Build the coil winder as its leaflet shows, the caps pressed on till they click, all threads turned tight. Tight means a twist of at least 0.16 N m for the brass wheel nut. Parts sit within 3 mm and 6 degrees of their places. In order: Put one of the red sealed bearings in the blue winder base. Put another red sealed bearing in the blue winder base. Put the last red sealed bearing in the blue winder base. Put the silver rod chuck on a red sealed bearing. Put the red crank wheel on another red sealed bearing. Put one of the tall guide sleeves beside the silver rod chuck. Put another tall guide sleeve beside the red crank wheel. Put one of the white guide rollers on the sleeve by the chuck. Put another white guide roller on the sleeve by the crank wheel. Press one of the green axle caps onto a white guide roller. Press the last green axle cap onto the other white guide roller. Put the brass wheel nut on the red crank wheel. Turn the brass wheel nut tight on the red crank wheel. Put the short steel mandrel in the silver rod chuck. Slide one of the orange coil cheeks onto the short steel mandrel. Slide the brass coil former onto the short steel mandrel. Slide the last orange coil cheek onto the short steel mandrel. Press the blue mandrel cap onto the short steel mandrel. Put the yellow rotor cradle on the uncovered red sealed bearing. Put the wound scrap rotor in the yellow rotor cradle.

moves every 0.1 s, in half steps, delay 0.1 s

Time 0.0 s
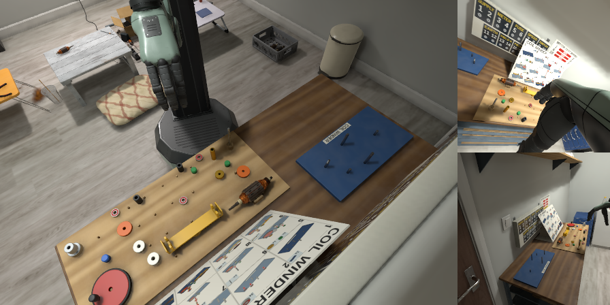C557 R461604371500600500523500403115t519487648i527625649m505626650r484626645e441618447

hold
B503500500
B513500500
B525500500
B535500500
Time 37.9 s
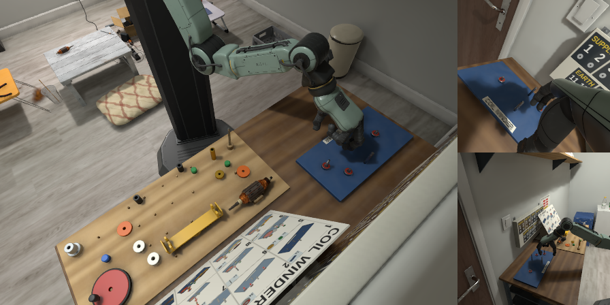C557 R566646357501600500575499434075t519505649i531598650m508599650r487549579e476622422

R396498468501508503500t500511500i500490500m500489500
R396496468501508503500t500511500i500496500m500495500
R394496468501508503500t500510500i500497500m500496500
R395496466501508503500t500499500i500500501m500499500
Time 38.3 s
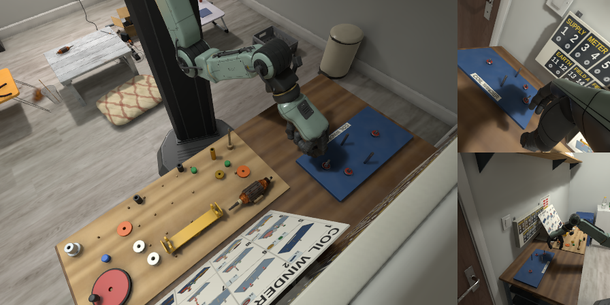C557 R542645350501600500571499430049t519519649i531586650m508587650r487549579e465626425

R397496465501510503500t500506499i499494500m500494499r500500499
R397496465499510502500t500501500i500499500m500499500r500500501
R397496465499508502500t500505500
R396498462501508503500t500506499i500499499m500499499r500499500
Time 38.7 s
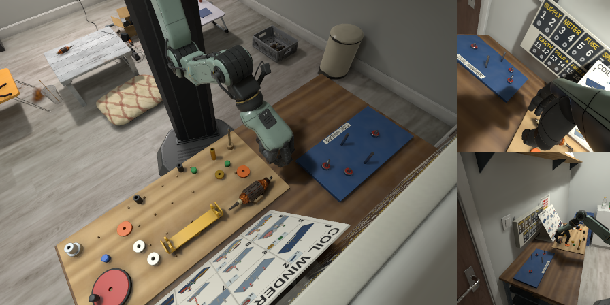C557 R519644343501600500566499425039t519524648i530583650m508583649r487549579e456628427

R399496461502510501500t501515497i499493498m500494498r500500496
R399496461502510501500t500501500i500501500m500501500r500499500
R399496461499508502500r500500501
R402496460499508502500r500500502
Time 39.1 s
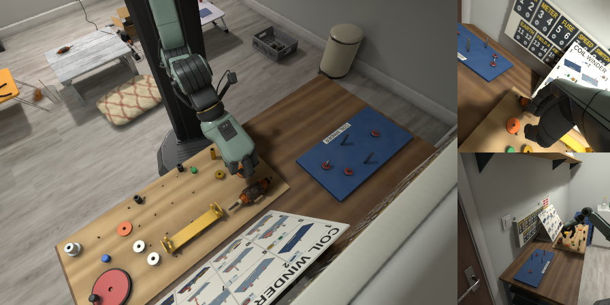C557 R496643334501600501561500421027t520534647i530580649m508581648r487548578e450628426

R402496458499510502500
R401494458499510502500
R401494458501510503500
R401496456501510503500
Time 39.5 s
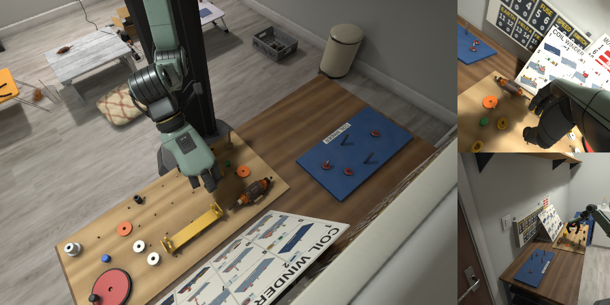C557 R474642325501600500556499417037t519528648i531584650m508585649r487548579e446628422

R404496455499508502500
R403496457499508502500
R404494455499508502500
R403494452499508502500
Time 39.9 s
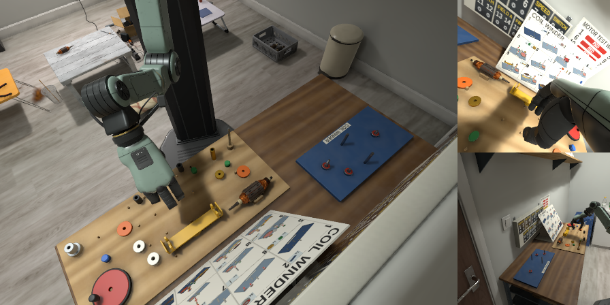C557 R452641315501600500550500413037t519528648i531584650m508585649r487548579e440625414

R403494452499508502500
R403496452499508502500
R406494451499508502500
R406494451499508502500
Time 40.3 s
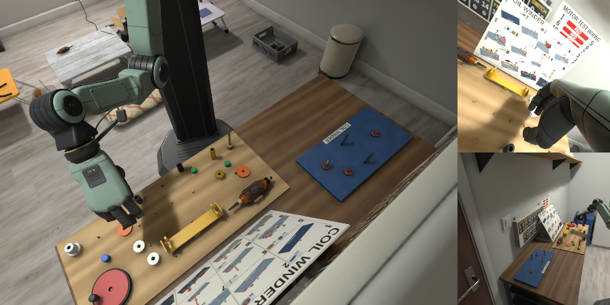C557 R430640304501600500545500411037t519528648i531584650m508585649r487548579e432620404

R406494451499508502500
R407496449499506502500
R408500448499506502500
R416506454
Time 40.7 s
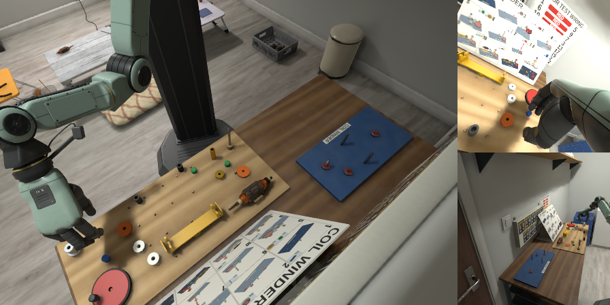C557 R409639293500600501540501408037t519528648i531584650m508585649r487548579e421612393

R429512462497504501500
R451522472497504501500
R475526484
R492516494
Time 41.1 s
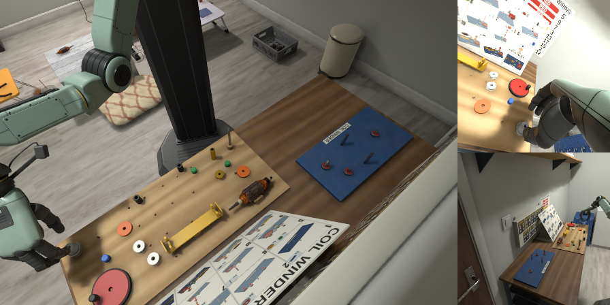C557 R393642285501600501537500407037t519528648i531584650m508585649r487548579e413604386

hold
hold
hold
hold
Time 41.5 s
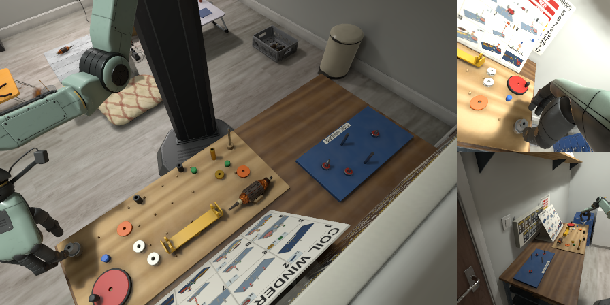C557 R391644284500600500537500407037t519528648i531584650m508585649r487548579e413604386

R500522500
R502542501
R502542501
R502534501
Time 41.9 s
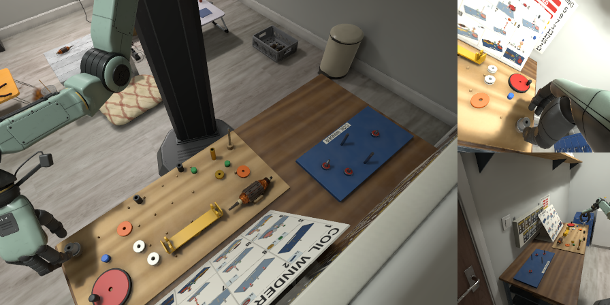C557 R391649284500600500537500407037t519528648i531584650m508585649r487548579e413605386

R502528501
R502520501
R502510501
hold
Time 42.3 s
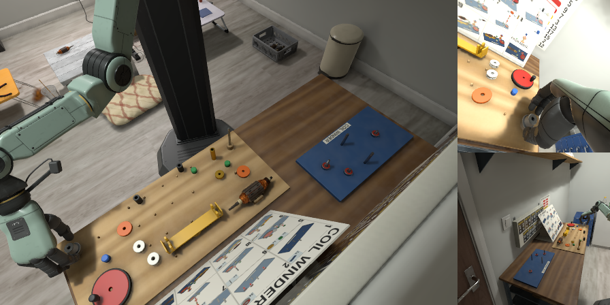C557 R392656284500600500537500407037t519528648i531584650m508585649r487548579e413605387

hold
Rt500502500i500499500m500499500
Rt500505500i500496500m500496500
hold
Rt500504500i500496500m500496500
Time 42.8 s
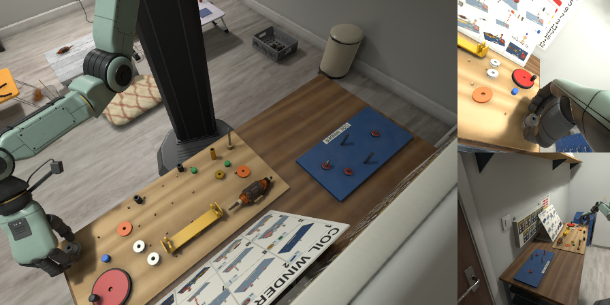C557 R392656284500600500537500407032t520531648i531582650m508582649r487548579e414605387

Rt500503500i500496500m500496500
Rt500503500i500496500m500496500
Rt500503500i500496500m500496500
Rt500503500i500496500m500496500
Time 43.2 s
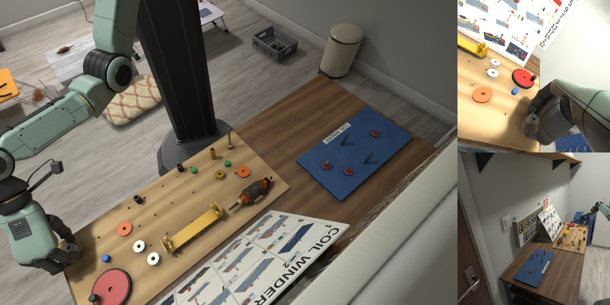C557 R392656284500600500537500407023t520535648i531577650m508577649r487548579e414605387

Rt500504500i500496500m500496500
Rt500504500i500496500m500496500
Rt500499500i500496500m500501500
Rt500501500i500499500m500499500
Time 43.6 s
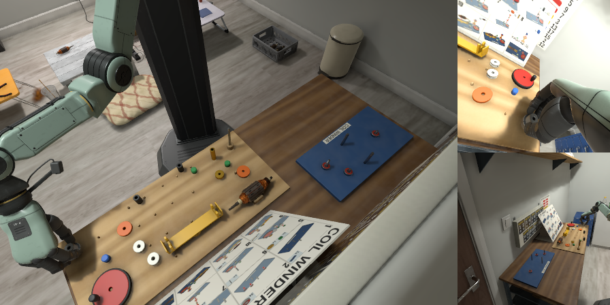C557 R392656284500600500537500407017t520537649i531573650m508574650r487548579e414605387

Rt500509498i499498499m500496499r500500499
Rt501515496i499496498m499493498r500500496
R500498500i499495498m499494497
R500482500t501514496i499493498m500493497r500500496
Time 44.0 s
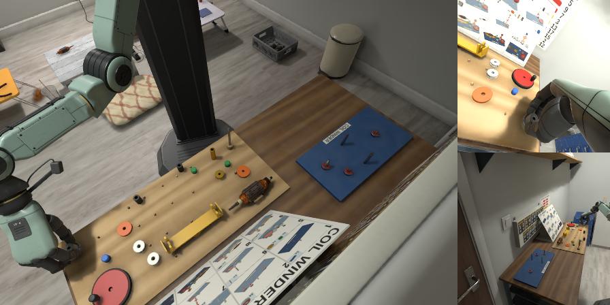C557 R392656284500600500537500407015t520539649i530572650m508574650r487548577e414605387

R504464500t501513496r500500497
R520448505r500500497
R541440513500498500500r500501497
R568450519500496500500t501514496m499492497r500501497
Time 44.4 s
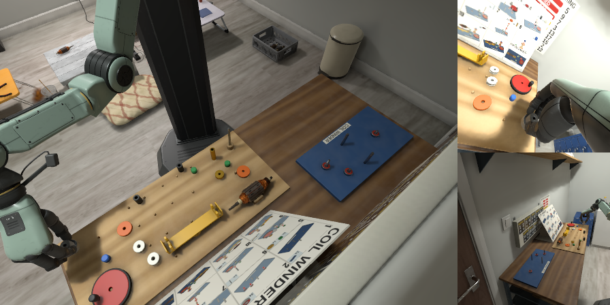C557 R395647285500600500537500407014t520539648i531572650m508574650r487548573e414606387

R592466526t501516496i499493498m499491497r500501497
R604484529503496499500t501517494i499492497m499490496r500501497
R606494528t501518494i498491497
R606500528501496498500r500501498
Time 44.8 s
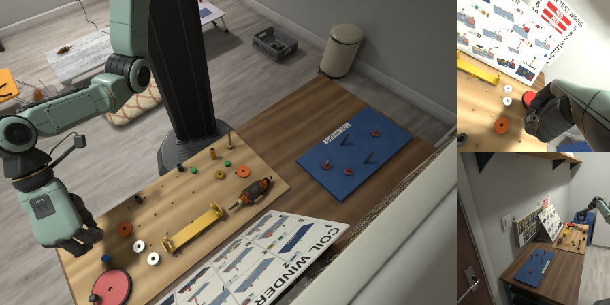C557 R415640290500600500540500408013t520540648i531571649m508573650r487550569e423612392

R604502529501494498500r500502499
R604500529
R605500530500496500500
R605500530500494500500
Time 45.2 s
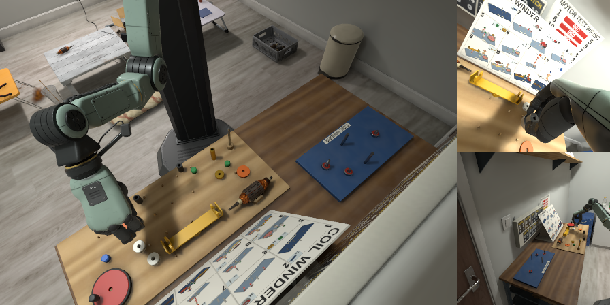C557 R439640297500600500542500409013t520540648i530571650m507573650r487552567e434618399

R604500529501494498500
R604500529501494498500
R604500529501494498500
R604500529501496498500
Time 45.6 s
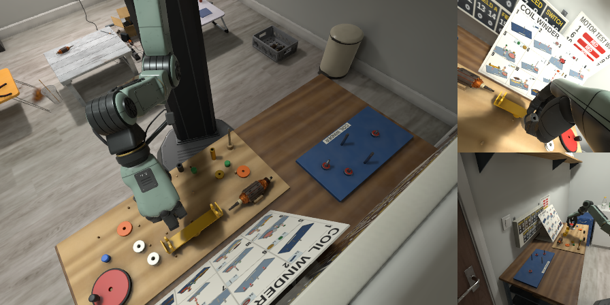C557 R462640303500600499546500411013t520540648i530571650m507573650r487552567e442621405

R604500529499496497500
R604500529498494499500
R605500530500494500500
R605498530501494498500
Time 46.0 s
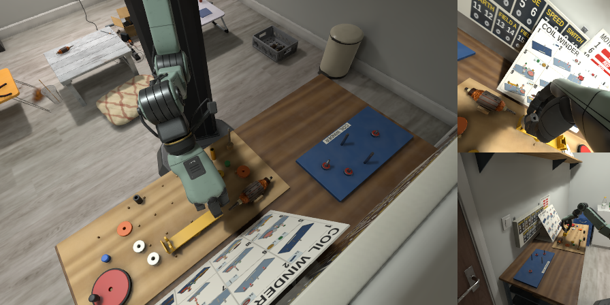C557 R486641310500600499549499413013t520540648i530571650m507573650r487552567e450623409

R604500529499494497500
R604500529499494497500
R604500529500494500500
R604498529500496500500t500517494m500489495
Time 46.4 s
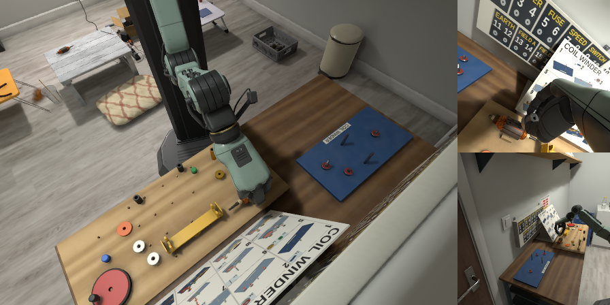C557 R509641316500600499553499415013t520540648i530571650m507573650r487552567e458623411

R604500529501496498500
R604500529499494497500
R604500529
R604498529498496499500
